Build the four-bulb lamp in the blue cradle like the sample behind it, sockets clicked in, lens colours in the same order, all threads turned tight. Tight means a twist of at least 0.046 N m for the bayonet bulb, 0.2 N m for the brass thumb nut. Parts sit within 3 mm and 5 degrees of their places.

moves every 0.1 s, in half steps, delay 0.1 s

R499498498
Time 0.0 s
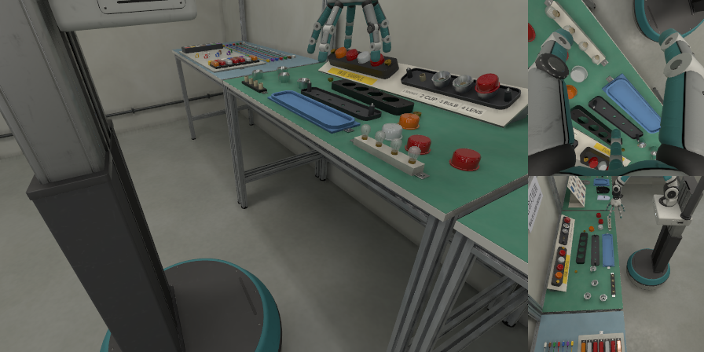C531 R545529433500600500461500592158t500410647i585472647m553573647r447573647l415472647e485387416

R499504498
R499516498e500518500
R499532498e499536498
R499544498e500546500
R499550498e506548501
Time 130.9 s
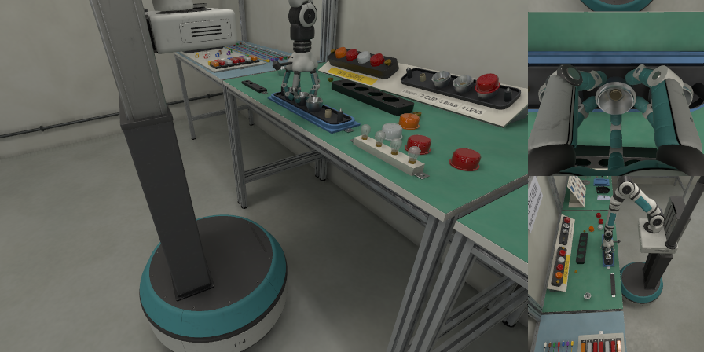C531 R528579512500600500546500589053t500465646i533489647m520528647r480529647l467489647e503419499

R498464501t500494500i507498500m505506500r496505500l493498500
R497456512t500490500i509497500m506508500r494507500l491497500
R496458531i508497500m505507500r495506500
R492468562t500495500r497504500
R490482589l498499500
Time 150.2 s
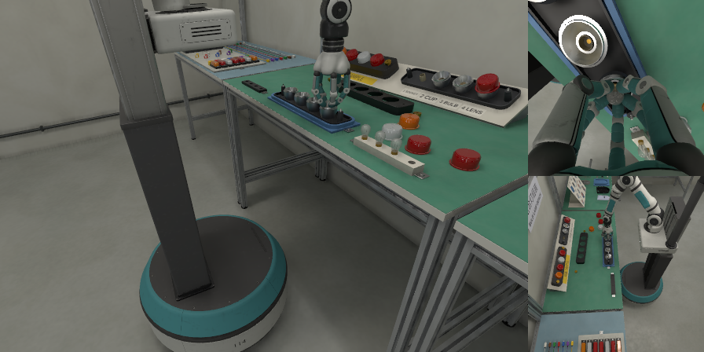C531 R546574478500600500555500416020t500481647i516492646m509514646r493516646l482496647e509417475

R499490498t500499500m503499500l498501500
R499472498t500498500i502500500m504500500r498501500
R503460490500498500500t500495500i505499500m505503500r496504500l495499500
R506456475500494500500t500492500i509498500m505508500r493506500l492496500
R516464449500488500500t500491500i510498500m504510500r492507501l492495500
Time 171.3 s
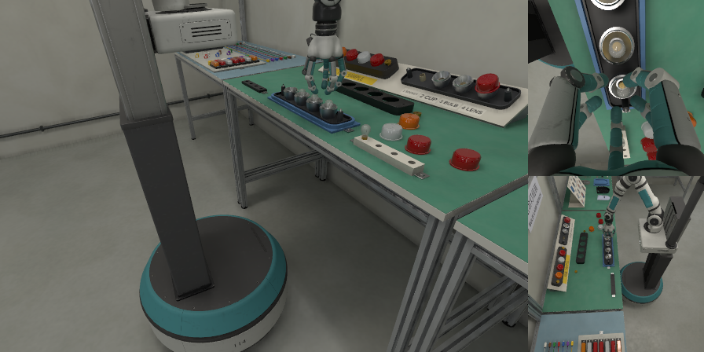C531 R543564476500600501584500446045t500469646i528490646m518525646r483525646l471491646e500410472

R542500397499464498500
R539498397500464500500
R539498397498466501500
R540500398497466500500
R538506405499468498500
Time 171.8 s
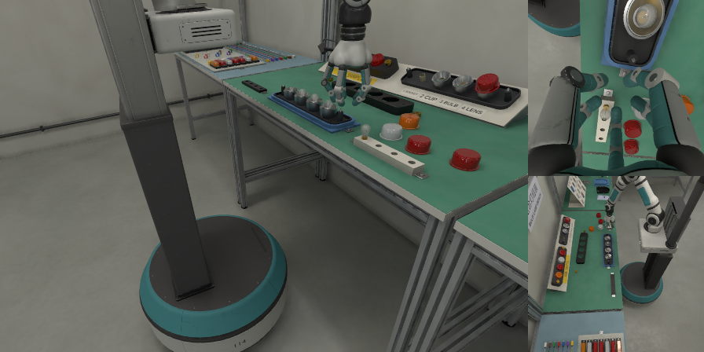C531 R555564447499600501597501476045t500469646i528490646m518525646r483525646l471491646e504415457

R531514416499472498500
R522522440499480498500
R511526469499490498500
R503520490497496500500
R499508498
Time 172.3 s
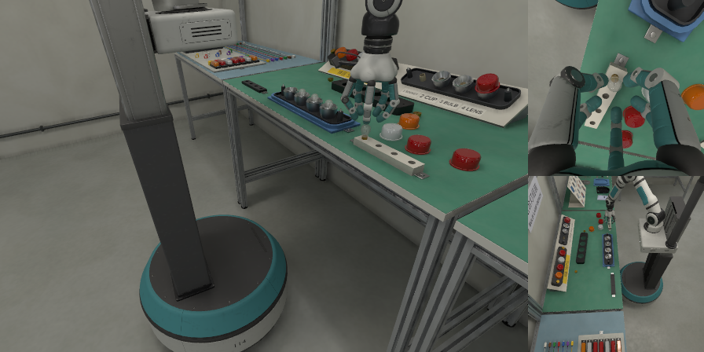C531 R561569431500600501600500495045t500469646i528490646m518525646r483525646l471491646e509421449

hold
hold
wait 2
R497498502
hold
hold
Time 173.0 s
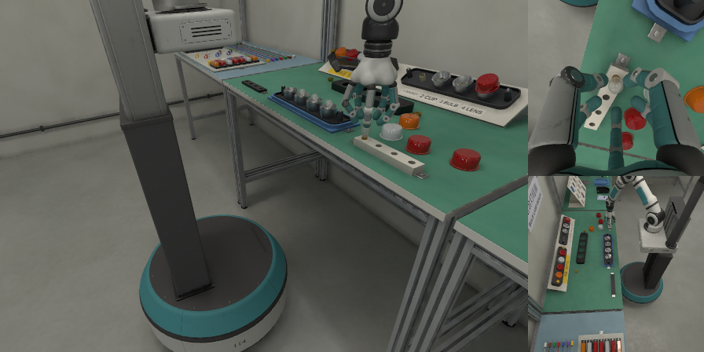C531 R561570431500600500600500495045t500469646i528490646m518525646r483525646l471491646e509422449

hold
R496512501t500503500i498501500m499498500r501497500l502500500
R496526501t500506500i494502500m497495500r503494500l506502500
R497528500t500509500i491503500m495493500r505492500l509503500
R499520498t500511500i490504500m494491500r507491500l510503500
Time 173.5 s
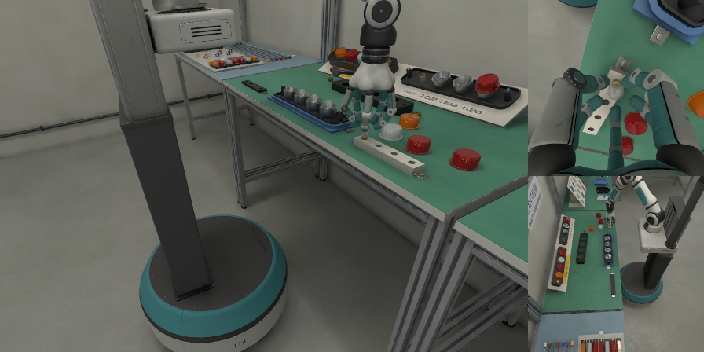C531 R561575431500600500600500495035t500475646i524492646m516521646r485520647l476492646e512425448

R497510500t500510500i490503500m493491500r507491500l510503500
Rt500504500i495502500m497497500r503496500l504501500
Rt500499500i499500500m499499500r500499499l502501500
R497496502t500503498i495502497m497497497r504495496l505502497
R498480501t500507497i491503495m495493496r506491495l509503495
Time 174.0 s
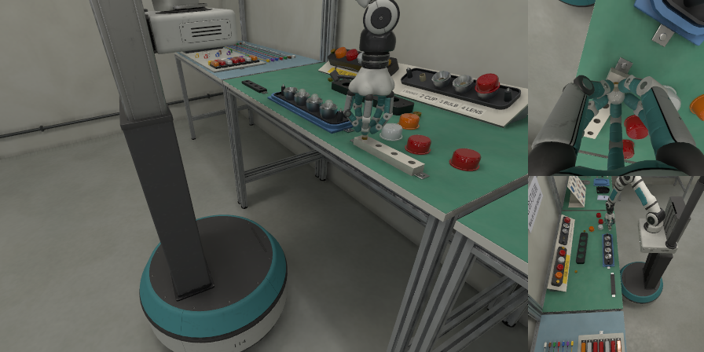C531 R561576431500600500600500495021t500482647i518494647m511515647r489515647l482494647e512425448

R498462501t500507497m495493496r506492495
R495448506500496500500
R491440517500490500500
R480444543500480500500
R470452569500474500500
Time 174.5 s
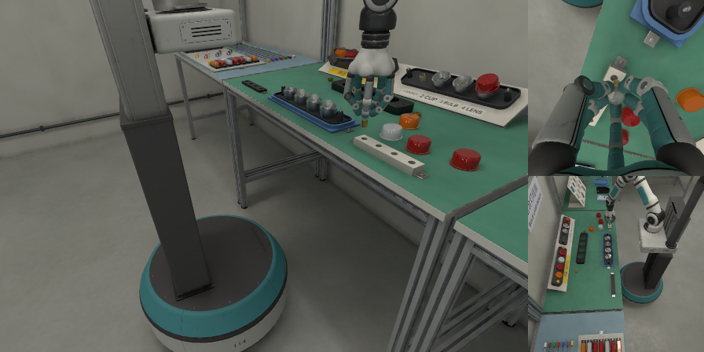C531 R560564434500600499600500501019t500483646i517495647m511515646r490514646l483494646e507418451

R462468588500470500500
R456482597501468502500
R454492601501468502500
R454498601502468499500
R456500600502466499500
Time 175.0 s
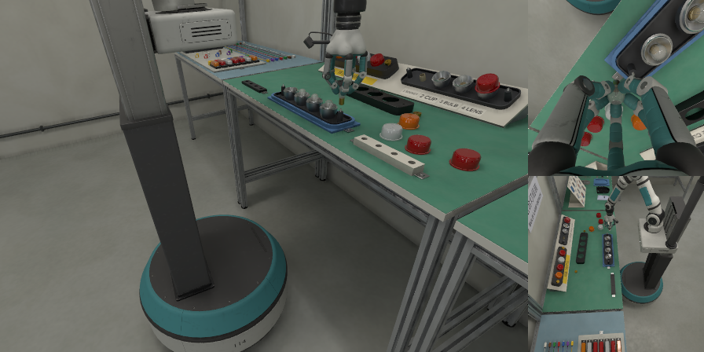C531 R548559462500600499594500533019t500483646i517495647m511515646r490514646l483494646e497407467

R457498601501466502500
R456498603501468502500
R454498601503468500500
R456500600503468500500
R456498600501468502500
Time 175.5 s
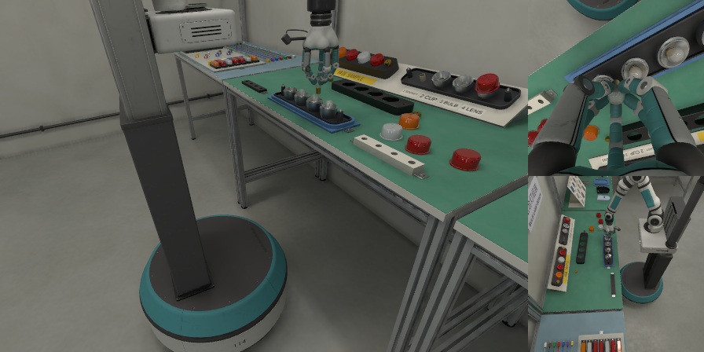C531 R537559488500600499581500559019t500483646i517495647m511515646r490514646l483494646e493405478

R457498601501468502500
R457500601503468500500
R456502600503466500500
R456506597502468499500
R465518585502472499500
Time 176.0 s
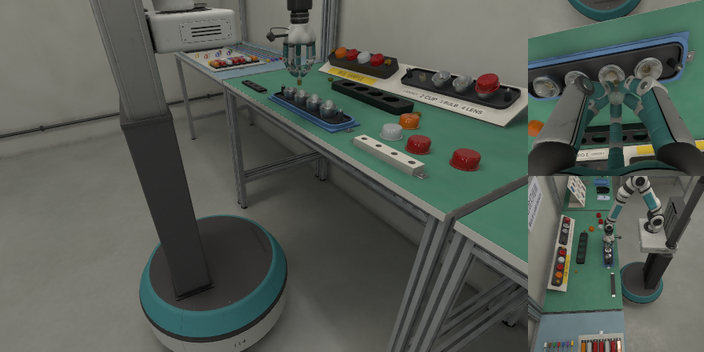C531 R525559516500600499558501581019t500483646i517495647m511515646r490514646l483494646e487405493

R473530566503478500500
R484534538501486502500m494495496l507503496
R494530515501494502500
R498518501
hold
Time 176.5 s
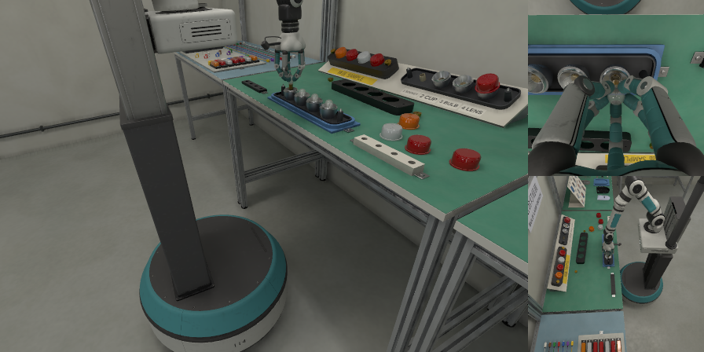C531 R520567529500600499546501589019t500483646i517495647m511515646r490514646l483494646e489410504

hold
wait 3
R500498497
R502498496
hold
hold
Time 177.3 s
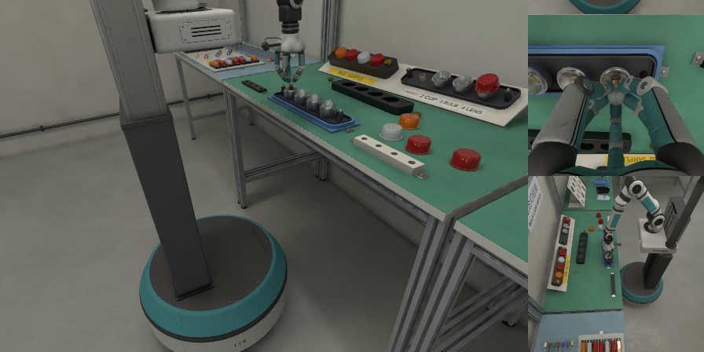C531 R520567529500600500546500589019t500483646i517495647m511515646r489514646l483494646e489410504

hold
R498518497
R496538495
R498536497
R500522497502506499500
